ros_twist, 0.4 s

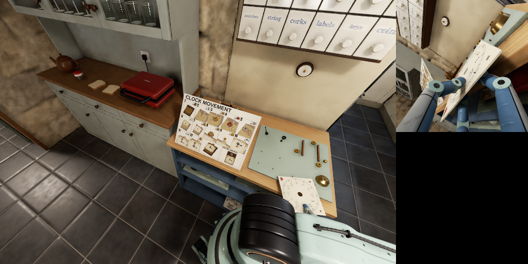R -129 -317 826, 73 -67 15, 8 -14 -99, 14, tips 0 0 144, 18 14 146, -17 13 147. Base. Camera 32 160 1529, 51 -42 -75, -64 -77 0

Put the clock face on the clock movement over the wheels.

twist: {linear: {x: -0.003, y: -0.003, z: 0.094}, angular: {x: 0.14, y: -0.01, z: 0.04}}
gripper: {position: 0.021}
thumb: {thumb_x: 0.000, thumb_y: 0.000, thumb_z: 0.000}
index: {index_x: 0.000, index_y: 0.000, index_z: 0.000}
middle: {middle_x: 0.000, middle_y: 0.000, middle_z: 0.000}
cmd_vel: {linear: {x: 0.000, y: 0.000}, angular: {z: 0.000}}
